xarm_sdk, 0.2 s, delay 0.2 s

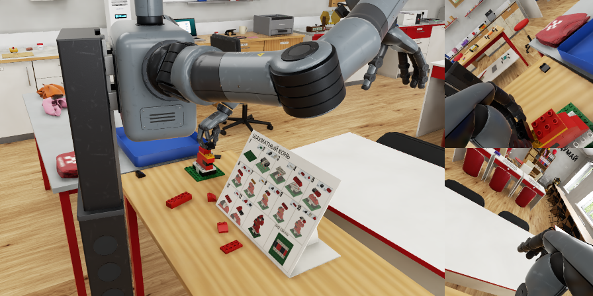R 553 -243 533, 1 0 -100, 100 0 1, 96, tips 17 -13 122, 29 106 123, 6 107 125, -18 107 121. L 300 403 147, 0 0 -100, 98 20 0, 25, tips 16 -24 123, 25 -66 125, 6 -66 125, -13 -42 57. Base. Camera -75 -977 760, 27 87 -40, 96 -30 0
right.set_servo_cartesian([552.9, -242.9, 533.4, 179.6, 0.0, 90.1])
right.set_gripper_position(850)
right.move_thumb(16.9, -12.7, 121.9)
right.move_index(29.1, 106.0, 123.5)
right.move_middle(5.6, 107.0, 124.6)
right.move_ring(-18.0, 106.8, 121.1)
left.set_servo_cartesian([299.7, 403.1, 146.6, -179.7, 0.2, 101.4])
left.set_gripper_position(225)
left.move_thumb(16.2, -24.2, 123.4)
left.move_index(25.2, -65.9, 124.9)
left.move_middle(5.6, -66.3, 124.7)
left.move_ring(-13.5, -41.9, 57.0)
base.move(0.0, 0.0, 0.0)

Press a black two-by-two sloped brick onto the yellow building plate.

right.set_servo_cartesian([553.0, -242.9, 533.1, 179.6, 0.0, 90.1])
left.set_servo_cartesian([297.3, 403.7, 129.0, -179.4, -0.4, 101.9])
left.set_gripper_position(93)
left.move_thumb(19.8, -55.6, 112.5)
left.move_index(24.3, -49.2, 119.7)
left.move_middle(5.6, -50.4, 118.5)
left.move_ring(-13.2, -41.1, 57.4)
